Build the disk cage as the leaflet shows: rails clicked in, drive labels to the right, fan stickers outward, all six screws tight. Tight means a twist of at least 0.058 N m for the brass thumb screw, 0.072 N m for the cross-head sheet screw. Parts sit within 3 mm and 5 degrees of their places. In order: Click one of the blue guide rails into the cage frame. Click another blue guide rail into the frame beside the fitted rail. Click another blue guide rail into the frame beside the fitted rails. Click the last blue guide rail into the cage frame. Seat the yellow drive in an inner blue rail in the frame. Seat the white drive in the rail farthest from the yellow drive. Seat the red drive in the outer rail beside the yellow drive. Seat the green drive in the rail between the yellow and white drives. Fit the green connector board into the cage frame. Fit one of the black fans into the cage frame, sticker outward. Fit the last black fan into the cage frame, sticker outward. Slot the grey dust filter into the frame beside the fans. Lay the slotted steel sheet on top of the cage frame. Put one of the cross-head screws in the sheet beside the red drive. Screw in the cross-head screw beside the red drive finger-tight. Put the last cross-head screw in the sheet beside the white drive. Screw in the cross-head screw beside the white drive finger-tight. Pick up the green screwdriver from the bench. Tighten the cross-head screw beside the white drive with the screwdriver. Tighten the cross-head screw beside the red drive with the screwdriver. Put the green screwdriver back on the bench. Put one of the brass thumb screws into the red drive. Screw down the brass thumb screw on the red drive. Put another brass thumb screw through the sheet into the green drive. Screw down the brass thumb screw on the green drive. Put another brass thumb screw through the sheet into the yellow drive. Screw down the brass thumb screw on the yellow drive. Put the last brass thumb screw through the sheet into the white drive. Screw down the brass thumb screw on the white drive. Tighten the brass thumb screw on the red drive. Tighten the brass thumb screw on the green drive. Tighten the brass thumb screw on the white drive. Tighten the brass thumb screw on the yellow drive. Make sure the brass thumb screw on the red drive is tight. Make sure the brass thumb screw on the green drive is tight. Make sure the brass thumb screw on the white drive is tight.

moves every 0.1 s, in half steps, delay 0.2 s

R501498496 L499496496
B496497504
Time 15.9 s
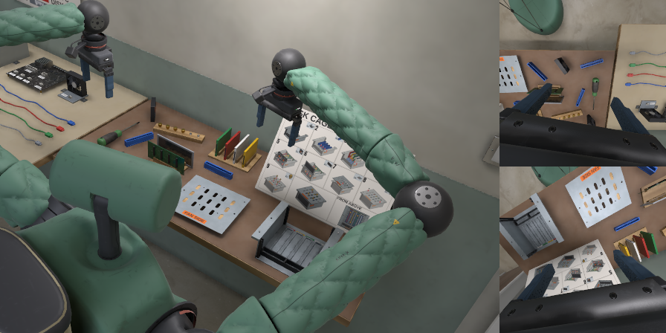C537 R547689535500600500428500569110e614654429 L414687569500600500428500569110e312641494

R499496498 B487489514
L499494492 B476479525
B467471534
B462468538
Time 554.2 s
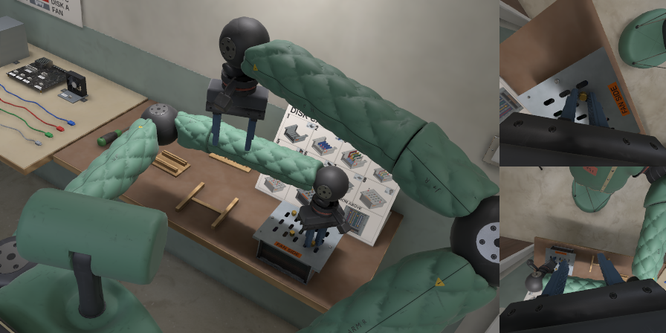C537 R513639447500600500400500510054e597601356 L578736476500600500411500454020e464686530

hold
L498498500
L498498500500500500480
hold
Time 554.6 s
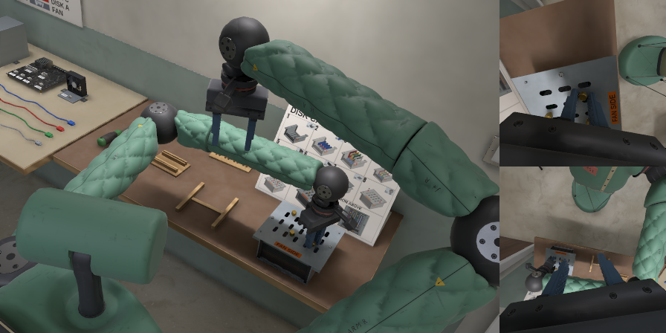C537 R513639447500600500400500510054e597601357 L578735476500600500417500445020e465686530

hold
hold
L496496499500506500500
L496496501500542500500
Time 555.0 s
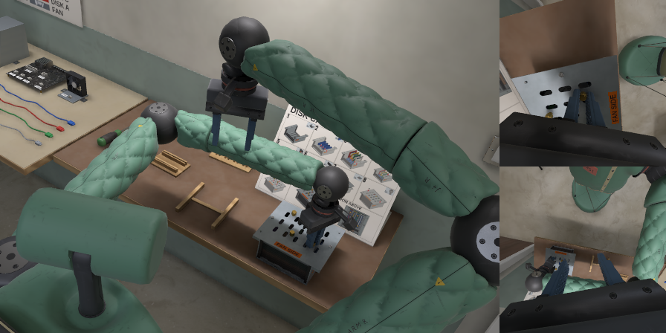C537 R513639447500600500400500510054e597601357 L578736476500600500417500445013e465686530

L498496500500584500500e502518502
L498496500500604500500
L500496498500610500500e508518499
L500496498500608500500
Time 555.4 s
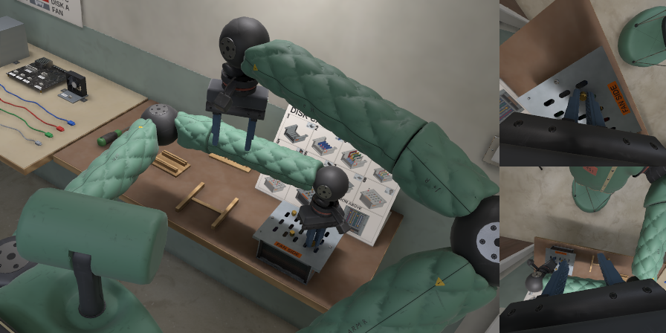C537 R513639447500600500400500510054e597601356 L578736476500600500400500495013e465688530

L498496498500608500500
L498496498500608500500e502520502
L498496498500608498500
L498496498500610500500
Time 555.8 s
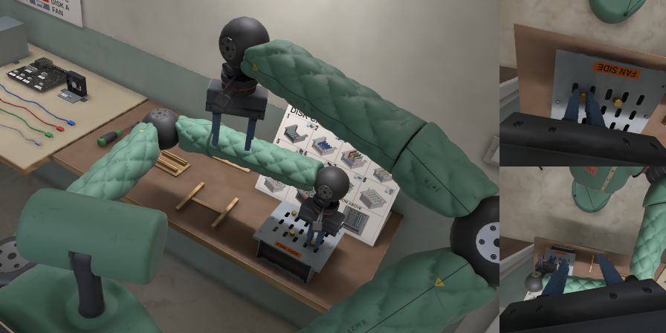C537 R513639447500600500400500510054e597601356 L578736476500600500429500570013e466691530

L498496498500608500500e506516499
L497496496500606500500
L498496498500610500500
L498496498500608498500e504516499
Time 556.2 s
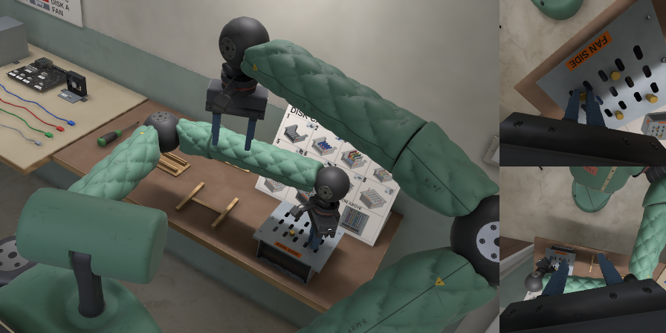C537 R513639447500600500400500510054e597601356 L578736476499600500504500600013e466694530

L498496498500610498500
L496496499500610500500
L496496499500608500500e504516499
L496496499500608498500
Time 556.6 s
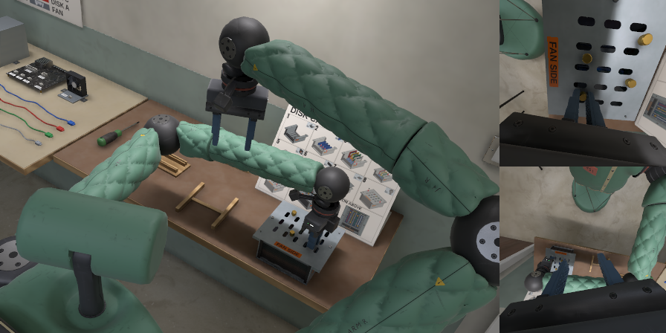C537 R513639447500600500400500510054e597601356 L578736476499600500577500564013e467696530

L496496499500606498500e502512500
L496496499500608500500
L496496499500608500500
L496496499500610500500e502512500
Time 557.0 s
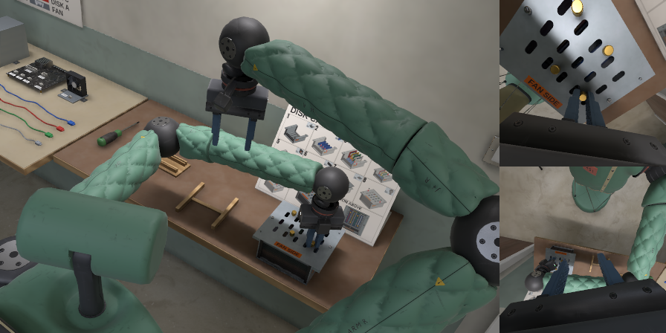C537 R513639447500600500400500510054e597601356 L578736476500600500600500498013e467697531

L496496499500608500500
L496496499500608500500
L496496501500608500500e502514500
L498496500500610500500
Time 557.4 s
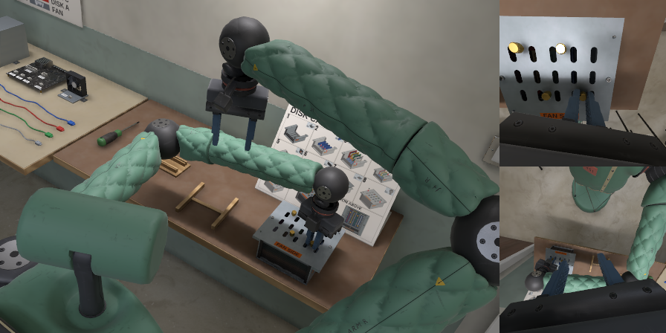C537 R513639447500600500400500510054e597601356 L578736476500600500557500418013e467700531

L498496500500606500500e500506500
L498496500500564500500
L498494500500524500500
hold
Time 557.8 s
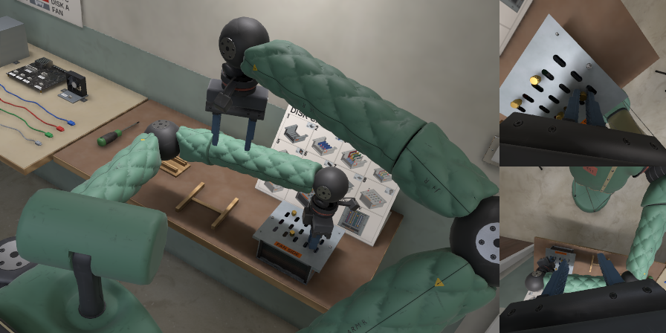C537 R513639447500600500400500510054e597602356 L578736476500600500491500400013e467700531

hold
L498496498500500498500
hold
L496496499500500500510
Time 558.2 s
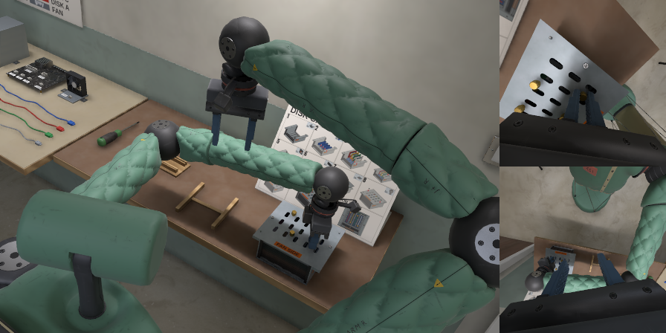C537 R513639447500600500400500510054e597601356 L578736476500600500489500401013e467700531

L496496499500500500507
hold
L498496500
L498496500500478500500
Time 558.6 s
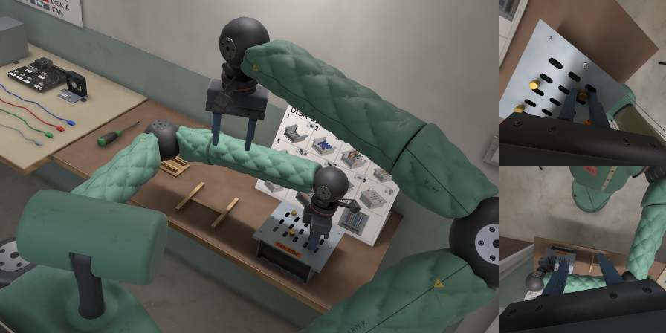C537 R513639447500600500400500510054e597601356 L578736476500600500489500401020e467700531

L498498498500436500500
L498498498500404500500
L498496498500392500500e500496500
L498496498500392500500
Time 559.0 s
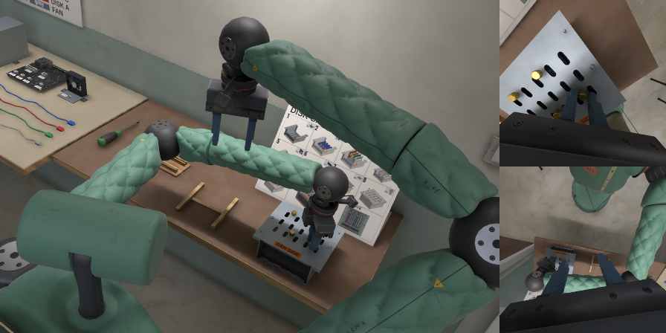C537 R513639447500600500400500510054e597601356 L578736476500600500532500405020e467700531

L498496498500392500500
L498500498500392500500
L498498498500392500500e500496500
L498498498500390500500
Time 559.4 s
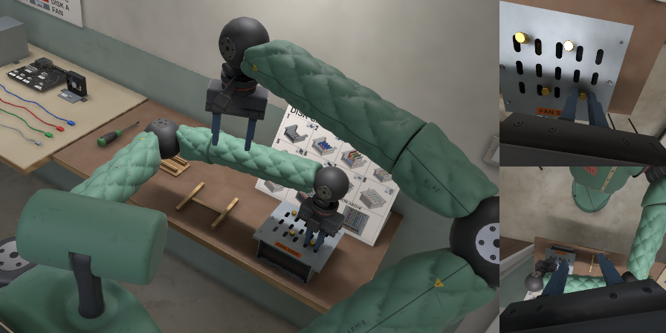C537 R513639447500600500400500510054e597601356 L578735476500600500591500459020e467699531

L498496498500390500500
L498496498500392500500e506496497
L500496500500392500500
L500496500500390500500
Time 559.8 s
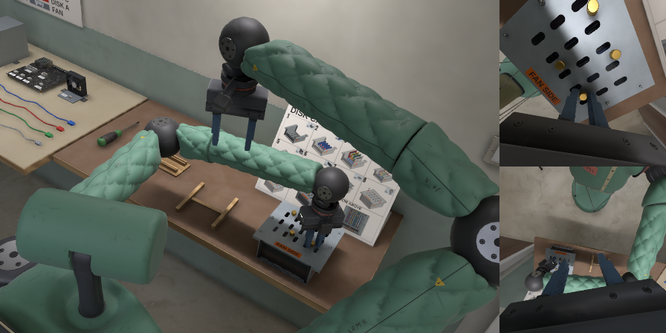C537 R513639447500600500400500510054e597601356 L578736476500600500591500541020e467697530

L498498500500392500500e500498500
L498496500500390500500
L498496500500392500500
L498498500500392500500e498496500
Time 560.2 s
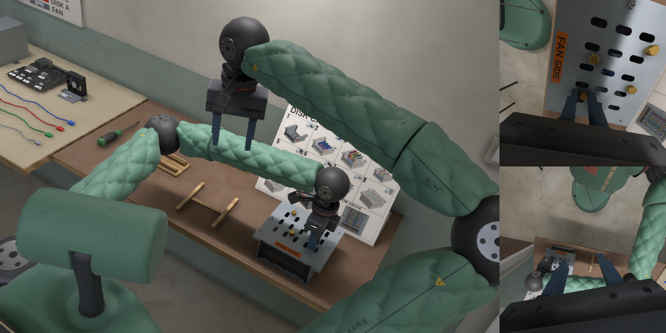C537 R513639447500600500400500510054e597601357 L579735476500600500531500595020e466695530

L496496503500392500500
L496496501500392500500
L496496501500390500500e498492500
L496496501500390500500
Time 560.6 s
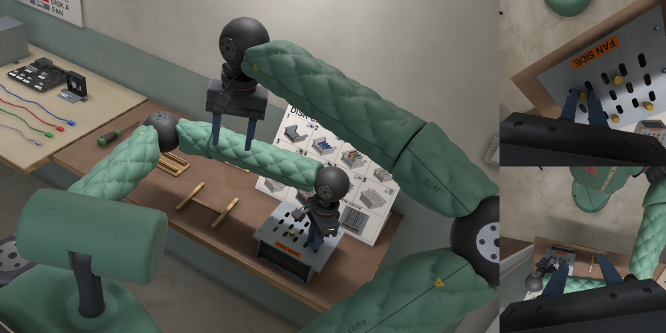C537 R513639447500600500400500510054e597601356 L579736476500600500451500587020e466693530

L498496500500390500500
L498498498500390500500e502490498
L496498499500392500500
L496496499500392500500
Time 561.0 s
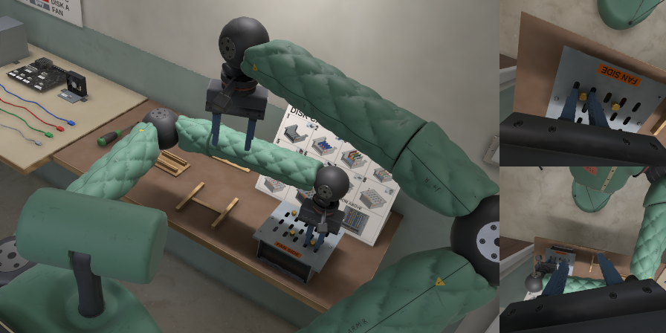C537 R513639447500600500400500510054e597601356 L578736476500600500402500521020e465689530

L496496499500406498500
L496496501500448498500e498496500
L496498501500482500500
hold
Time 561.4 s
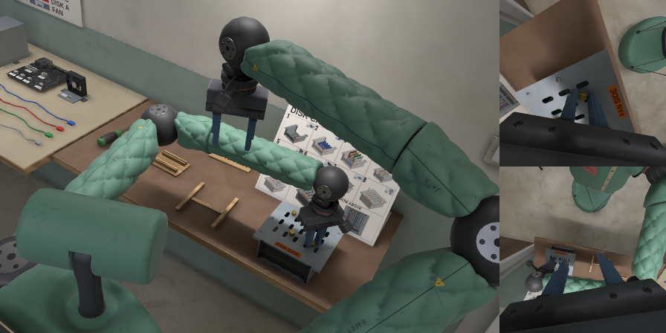C537 R513639447500600500400500510054e597601356 L578736476500600500409500458020e464686530

hold
L498496498500502500494
hold
hold
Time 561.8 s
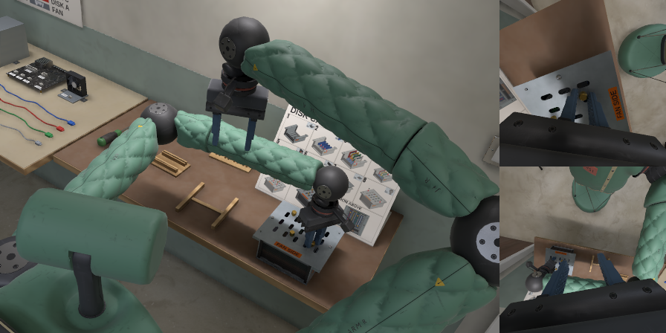C537 R513639447500600500400500510054e597601356 L578736476500600500410500457020e465686530

L498496500500500500495
hold
L498496498500500500496
L498498498500514498504
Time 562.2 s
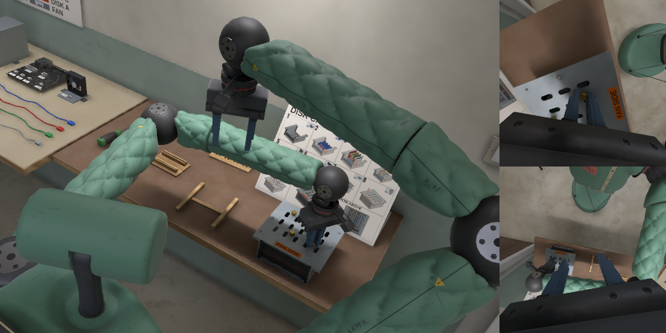C537 R513639447500600500400500510054e597601356 L578735476500600499410499457013e465686530

L498498500500554498500
L498496500500592500500
L498496498502604500500e508516499
L500498498500608500500
